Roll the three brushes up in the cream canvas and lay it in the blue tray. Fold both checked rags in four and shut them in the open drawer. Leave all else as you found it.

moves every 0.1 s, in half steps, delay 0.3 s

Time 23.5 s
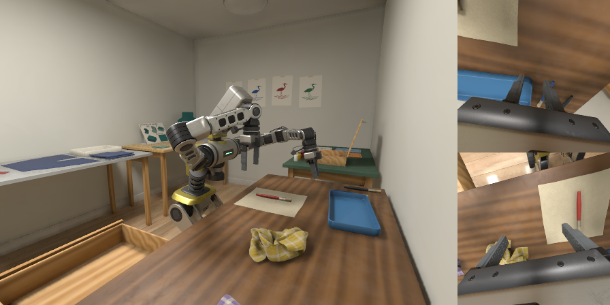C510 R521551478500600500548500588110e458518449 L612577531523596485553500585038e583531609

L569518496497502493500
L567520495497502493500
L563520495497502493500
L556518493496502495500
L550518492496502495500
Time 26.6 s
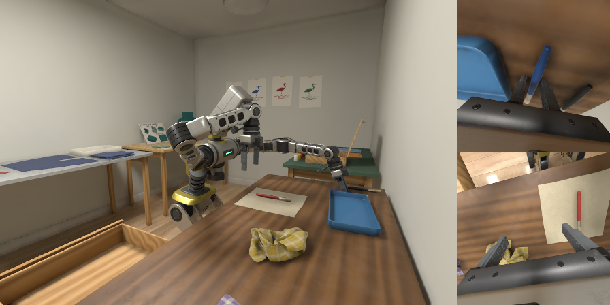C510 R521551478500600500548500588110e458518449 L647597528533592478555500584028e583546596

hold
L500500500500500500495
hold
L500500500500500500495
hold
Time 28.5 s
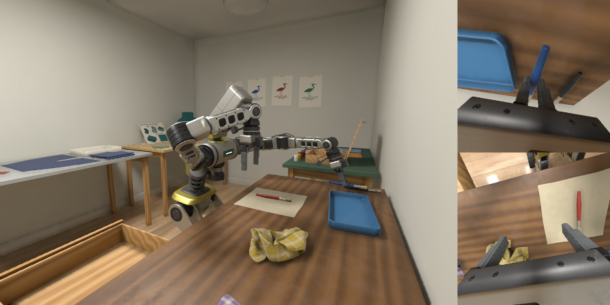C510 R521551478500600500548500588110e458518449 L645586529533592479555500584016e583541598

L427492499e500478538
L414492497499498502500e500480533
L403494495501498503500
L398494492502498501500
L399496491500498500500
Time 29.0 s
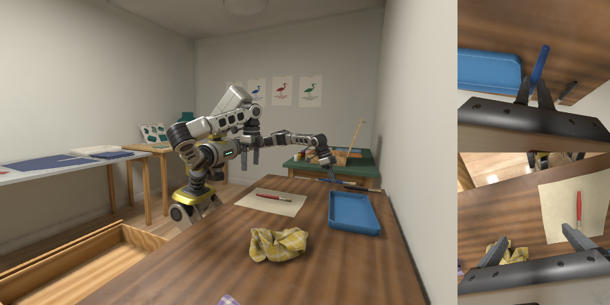C510 R521552478500600500548500588110e458518449 L629582530534592479553500585016e584536607

L402500490499496502500
L405500489e495482490
L407502486502498501500
L407506482502498501500
L409508480
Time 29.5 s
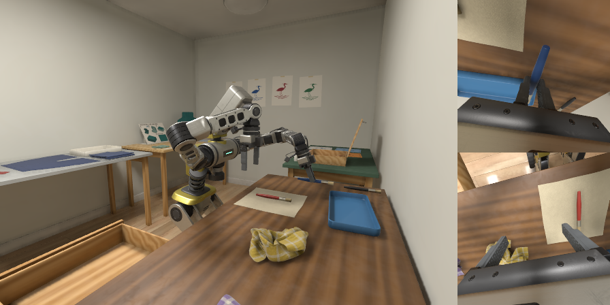C510 R521551478500600500548500588110e458518449 L602581528534592480551500586016e584533611

L409510480500498500500
L413512480500496500500e488488455
L422514481e487488454
L430516484501498503500
L438518489499498502500
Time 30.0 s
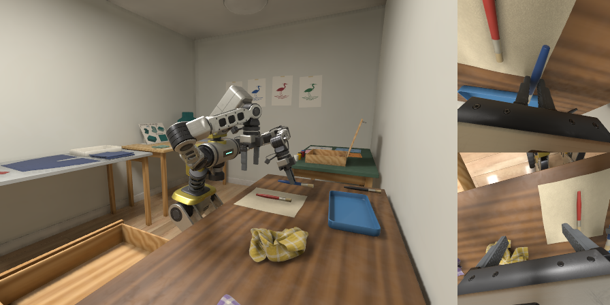C510 R521551478500600500548500588110e458518449 L576583523535592481549500587016e582529603

L448520493500498500500
L460524496
L471530498
L477538499499500502500
L483540501
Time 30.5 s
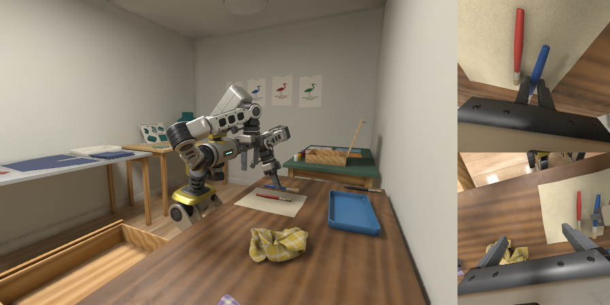C510 R521551478500600500548500588110e458518449 L559588520535592482547500588016e578528591

L490528501
hold
hold
hold
L502500501500500500510
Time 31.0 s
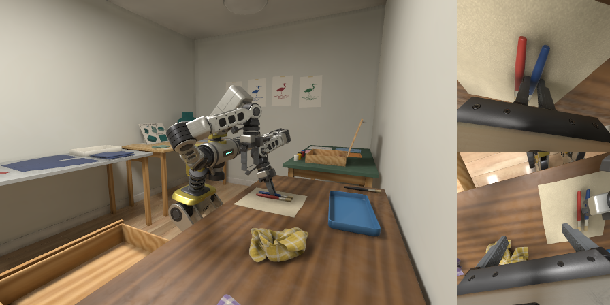C510 R521551478500600500548500588110e458518449 L554597520534592482547500588016e578532587

L502500501500500500506
L500500500
hold
hold
hold
hold
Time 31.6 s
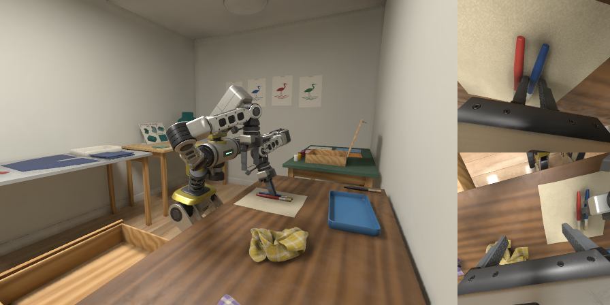C510 R521551478500600500548500588110e458518449 L554597520534592482547500588022e578532587

hold
L500478500
L500456500501500498500e492470505
L502450501
L502458501
L507472504
L515482507499498497500
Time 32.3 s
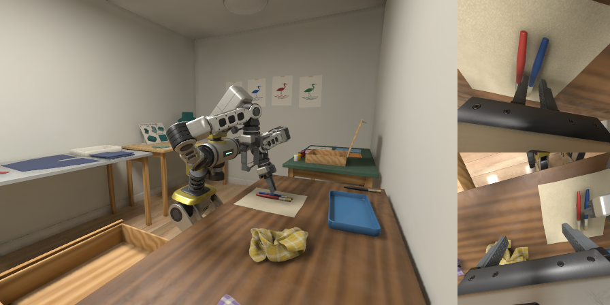C510 R521551478500600500548500588110e458518449 L554591520535592482547500588022e577529588

L525484509498500496500
L537486512
L550488518499500497500
L562488523498500496500
L573488527
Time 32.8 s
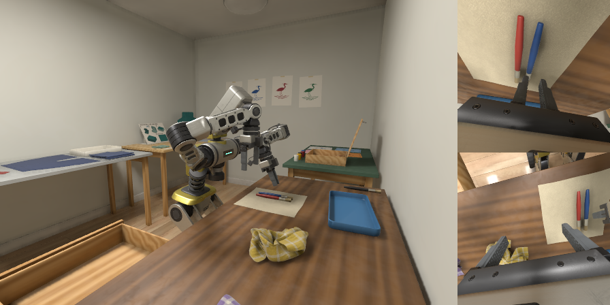C510 R521551478500600500548500588110e458518449 L559584522536591481547500588022e577525592

L583490529499500497500
L592492530498500496500e509508560
L596492532498500496500e506508561
L600492533499500494500e505512555
L601496531e503514547
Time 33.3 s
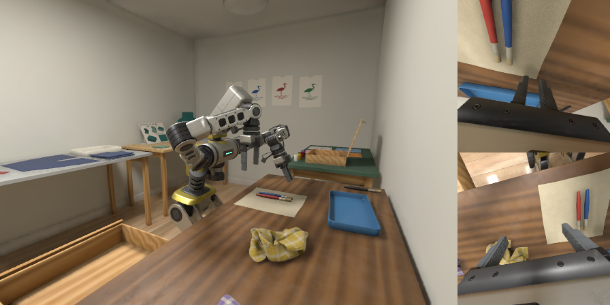C510 R521551478500600500548500588110e458518449 L579581529538590480547500588022e581527606

L599498530498500496500e501514539
L596496528498500496500
L588498522498500496500
L581500518498500496500
L580502515499500494500
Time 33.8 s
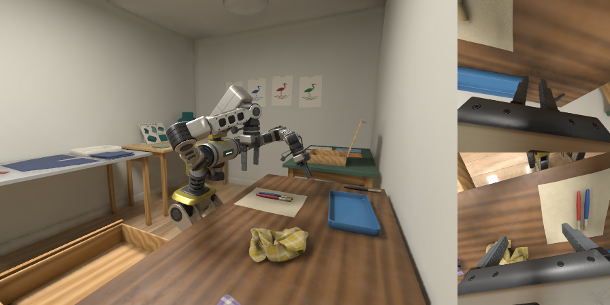C510 R521552478500600500548500588110e458518449 L606579537541588478547500588022e583530620

L579504514
L577506513499500497500
L575506512498500496500e503508492
L573510511498500496500e503508488
L572512510498500496500
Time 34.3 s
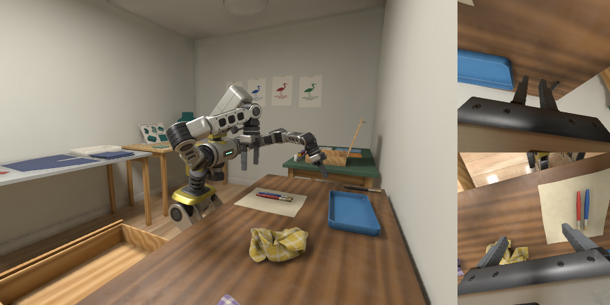C510 R521551478500600500548500588110e458518449 L629580542544587477547499588022e584535623

L570512509
L567512507499500497500
L563512505498500496500
L561514505
L556514505499500497500
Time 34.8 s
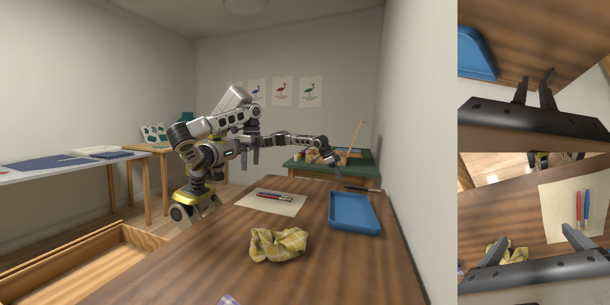C510 R521551478500600500548500588110e458518449 L650583544546585476547500588022e585539619

L553512503499500497500
L548512502
L541510502499498497500
L524506503
L508502503499500497500
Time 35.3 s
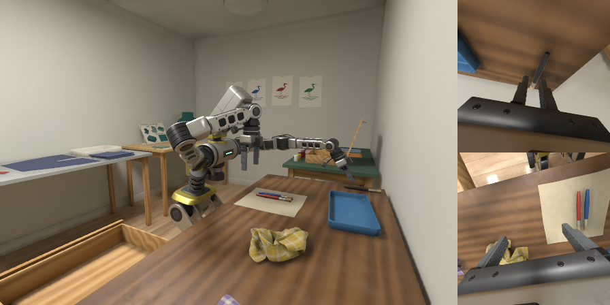C510 R521551478500600500548500588110e458518449 L665586545547584475548500588022e585544608

hold
hold
L501506498500500500514
L503514499
L504522498
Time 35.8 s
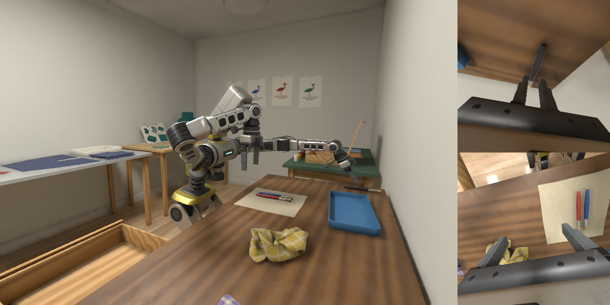C510 R521551478500600500547500588110e458518449 L670588546549583474547499588022e585546602

L504524498
L504524498
L504522500
L503522499499500502500
L502518497
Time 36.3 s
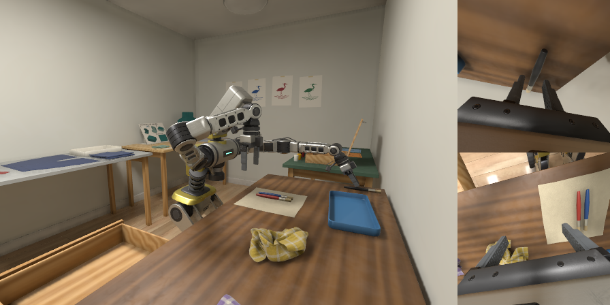C510 R521551478500600500548500588110e458518449 L670593545549583474548499588036e584548601

L501510498
hold
hold
hold
L500500500500500500495
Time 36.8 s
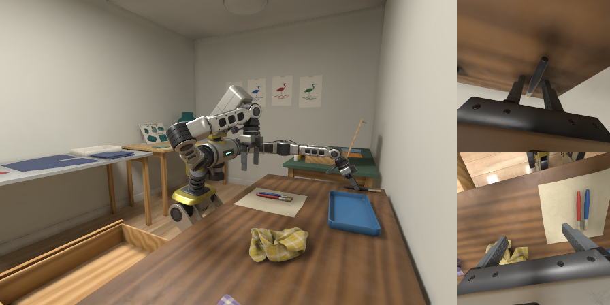C510 R521551478500600500548500588110e458518449 L671597545548584474548500588036e584551599

hold
L500500500500500500495
hold
L500500500500500500495
hold
L500500500500500500495
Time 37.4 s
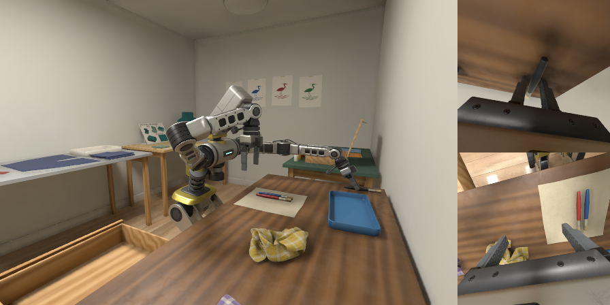C510 R521551478500600500548500588110e458518449 L671597545548584474548500588026e584551599

hold
L500500500500500500495
hold
L502500501500500500495
L502500501500500500504
hold
L498500499
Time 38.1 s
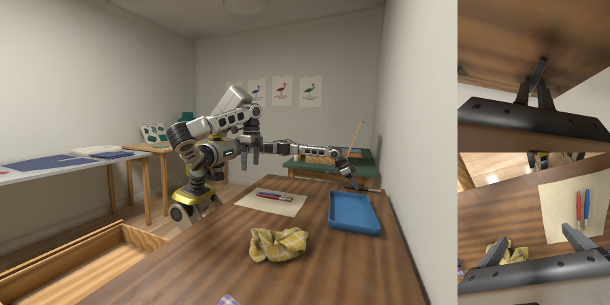C510 R521551478500600500548500588110e458518449 L671597545548584474548500588016e584551599

hold
hold
hold
L496478502
L491456504
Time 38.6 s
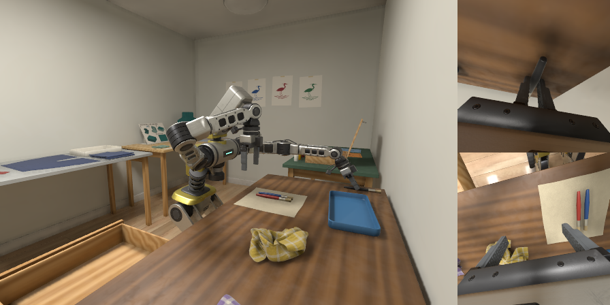C510 R521551478500600500548500588110e458518449 L671597545548584474548500588016e584551599

L485452505e502464530
L481462504e502468534
L473472504e502478542
L465480504e503486547
L454484502e501486550
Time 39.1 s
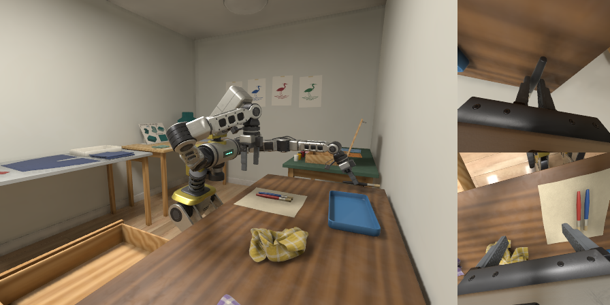C510 R521552478500600500548500588110e458519449 L669589546548584474547500588016e585546603

L443486500e499484549
L431486497e497480546
L422486493
L414488490
L408492489502500501500
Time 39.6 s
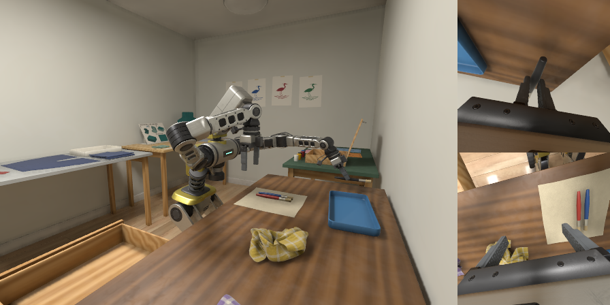C510 R521552478500600500548500588110e458518449 L656584546548584474547500588016e585541616

L403494485
L399494483
L399494481e496482507
L401496480e497480498
L407500479e498482489
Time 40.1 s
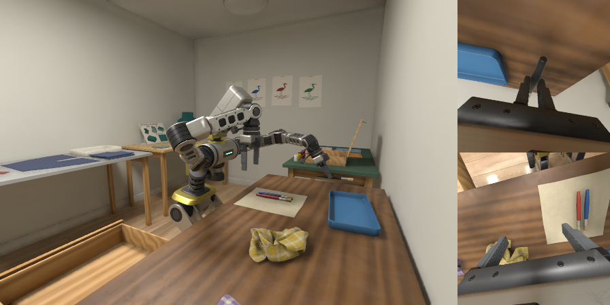C510 R521551478500600500548500588110e458519449 L631581544549584475547500588016e583536626

L411502476
L411500472
L412500468
L413504466
L411506465
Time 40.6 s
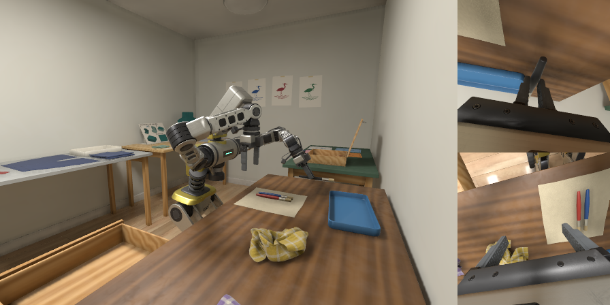C510 R521551478500600500548500588110e458518449 L605580538549584475547500588016e583532625

L412506463e494482435
L417506464
L423508465500498500500
L426512467
L431512470
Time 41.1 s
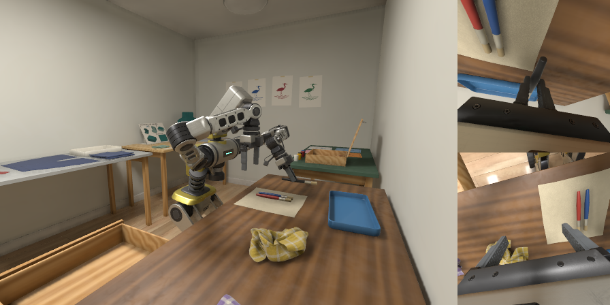C510 R521551478500600500548500588110e458518449 L580581529549584475547499588016e582528611

L438510475
L445512479
L452514482
L461514487e485498464
L466518490e486500470
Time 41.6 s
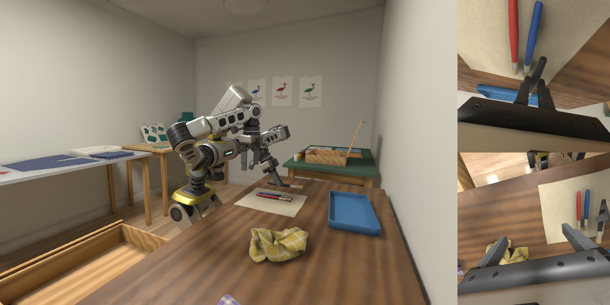C510 R521551478500600500548500588110e458518449 L561584521549584475546500589016e578527592

L473530494e491510473
L479538496e497516479
L488526497
hold
L500500500
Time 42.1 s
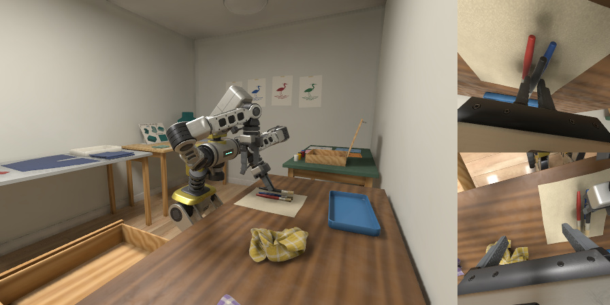C510 R521551478500600500547500588110e458518449 L551590518549584475546499589016e574528582

hold
L502500501500500500512
hold
L500500500
hold
hold
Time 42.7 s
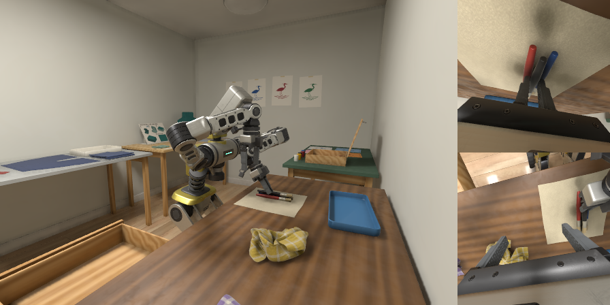C510 R521551478500600500548500588110e458518449 L550593518549584475546500589028e574529580

hold
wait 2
R497506505500500500460 L503476499501500506500
R494510513500500500460 L507456500504502509500
R494514520500500500460 L514456500506502513500
R496516526499500497460 L523468501508502514500
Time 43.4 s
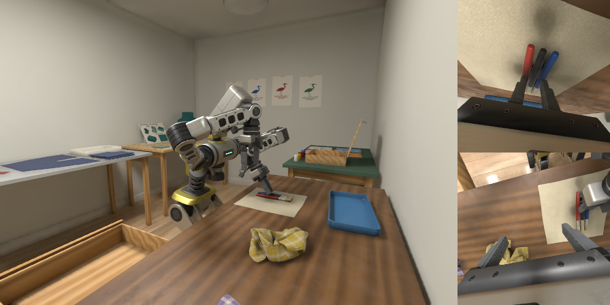C510 R521552478500600500548500588109e458518449 L550592518548584475546500589028e574529580

R498520532499500497472 L542480505510500518500
R501524539499500497500 L559488511510500521500
R505528548 L579494517512500522500
R507528556499500497500e526480512 L591494520512500522500
R511530561498500496500e533474516 L592494523513500525500
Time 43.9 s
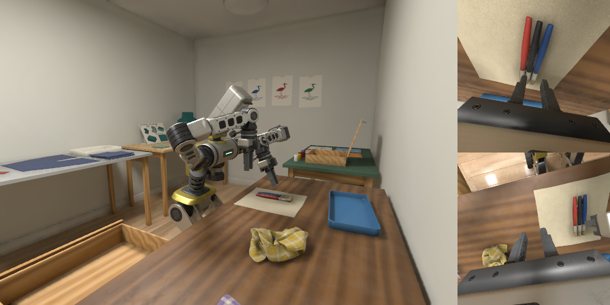C510 R520556485501600499547500588028e459519449 L558583518535592481547500588028e577528588

R515532566e543474518 L581496521513500525500
R519534567499500497500e553474522 L556500512510500521500
R522532566499500494500e556472528 L529502502509500515500
R527530569499500494500 L512502496506500509500
R531530574499500494500 L505504496504500505500
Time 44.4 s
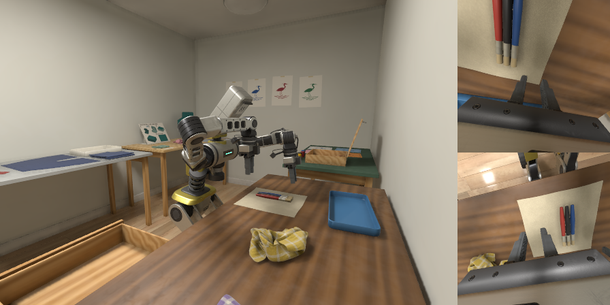C510 R523565502504600498548500588028e467513452 L581581524513599493547501588028e582533599

R533530578499500494500 L505506496504500505500
R535528579499500494500e575474562 L503508495501500506500
R535528575499500494500e569478567 L502510494502500504500
R531530570499500494500e564486564 L500510496502500504500
R530532561499500494500e557496560 L498512496502500504500
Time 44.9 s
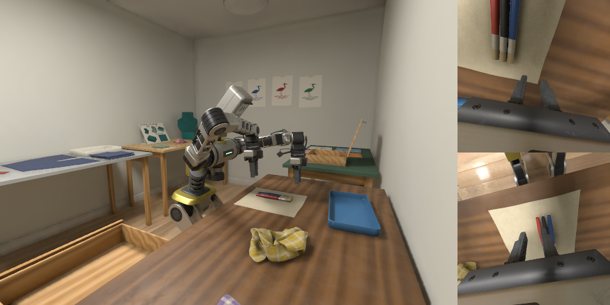C510 R531574522508600495548500588028e487506463 L584583523504600498547500588028e582535596

R528534553498500496500e551500554 L499514497502500504500
R523536543499500497500e542506546 L499516497
R517538532499500497500 L498518499501500503500
R514540526 L498526499
R512538519 L501528498
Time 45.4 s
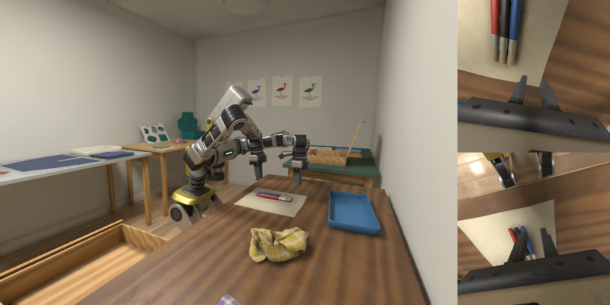C510 R540583539512599493548501588028e504503480 L584586522501600500547500588028e582537594

R506526509 L500518500
hold
hold
hold
R499508502502500504500 L501508498
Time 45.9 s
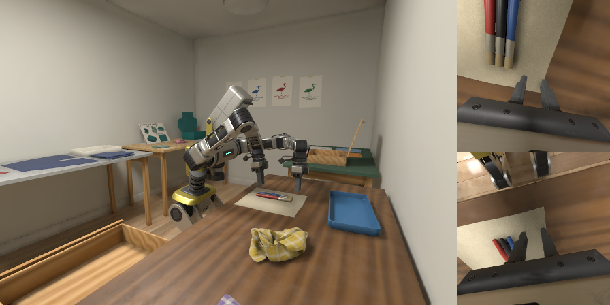C510 R543592545513599492548500588028e512506488 L584591522500600500547500588028e582540594

R499516502505500508500 L501516498
R499522502506500509500 L501524498
R499524502506500509500 L501526498
R499524502506500509500 L501524498501502498500e499504497
R499518502505500508500 L501518498
R500510500 L499510497
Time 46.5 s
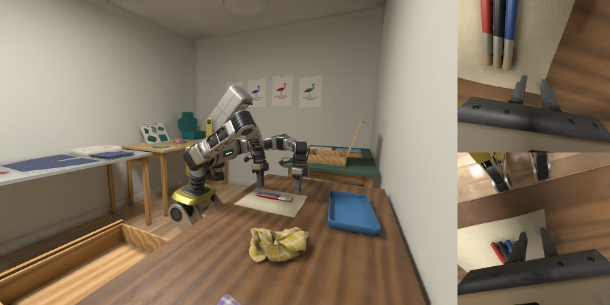C510 R543595545509600496548500588028e514509487 L584595521500600500547500588028e582542594

R500504500 L500504500
hold
hold
hold
R500502500 L500502500
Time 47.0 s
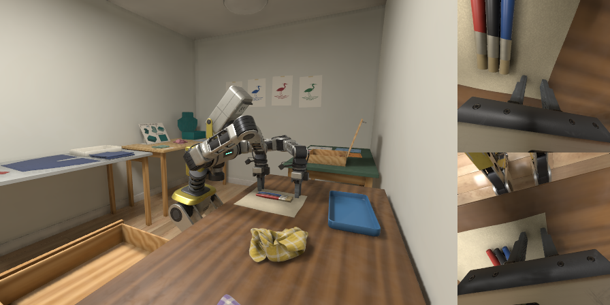C510 R542598545504600499548499588028e516513485 L584599521500600501548499588028e582543593

R500504500 L500504500
L500506500
L502508501
R500506500
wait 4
R500506500501500503493 L500508500500500500493
R500504500
R500504500500500500493 L502506501500500500493
hold
R498506499500500500494 L500506500500500500494
hold
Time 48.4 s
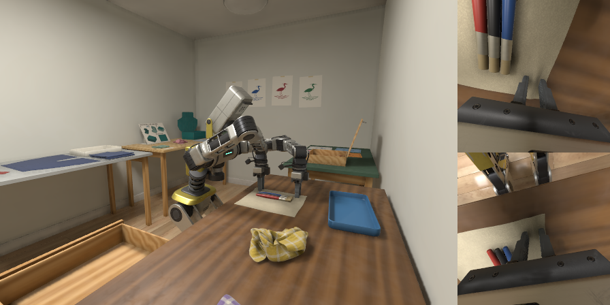C510 R542598545503600499548500588021e516513485 L584599521501600500548499588022e582543593

R498506499500500500497 L500508500499500502497
hold
R499506497499498502497
L500506500
R498506499500500500500 L500506500500500500497
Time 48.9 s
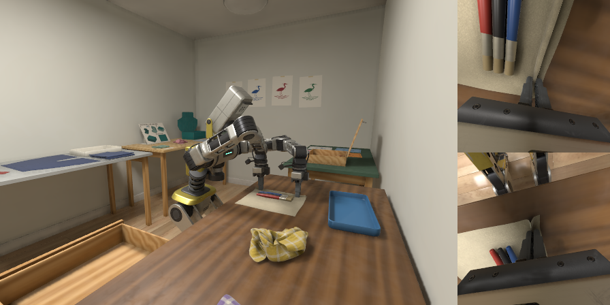C510 R542598545503600499548499588002e516513485 L584599521500600500548500588007e582543593

R498506499500500500504 L500508500
hold
hold
L500506500
hold
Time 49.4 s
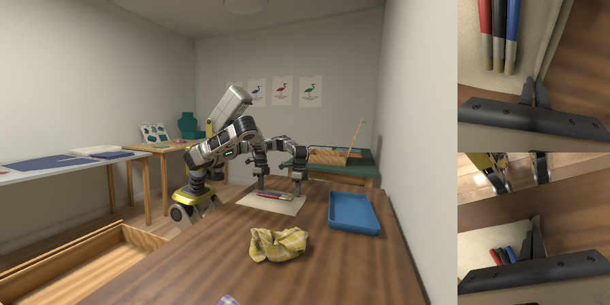C510 R542598545503600499547499588002e516513485 L584599521500600500548500588007e582543593

hold
L500508500
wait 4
R499500497500500500500 L498500499503500499500
R499494494501500498500 L497492498
R498486492504500498500 L496484495503500499500
R497480493504500498500 L496480495503500499500
R495478492507500497500 L495478492506500499500
R495478490509500496500 L495478490507500497500
R494480487510500495500 L492480486508500495500
